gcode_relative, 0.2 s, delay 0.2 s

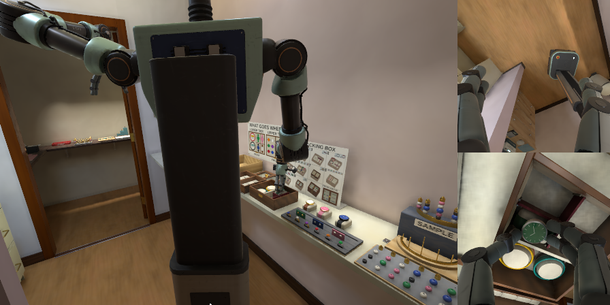R 484 -314 59, 0 1 -100, -88 47 0, 35, tips 0 -26 145, 12 26 147, -12 26 146. L 385 488 612, 0 0 -100, 0 -100 0, 126, tips 0 75 145, 12 -74 147, -12 -74 147. Base. Camera -601 -89 569, 96 5 -26, 4 -100 -5

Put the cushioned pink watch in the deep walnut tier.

T1 G91 G1 X-18.9 Y-15.1 Z11.9 A-0.1 B0.0 C-4.8 S36.4
T1 M100 (thumb) 0.0 -1.1 0.0
T1 M100 (index) 0.0 0.9 0.1
T2 G91 G1 X0.4 Y0.2 Z-0.2
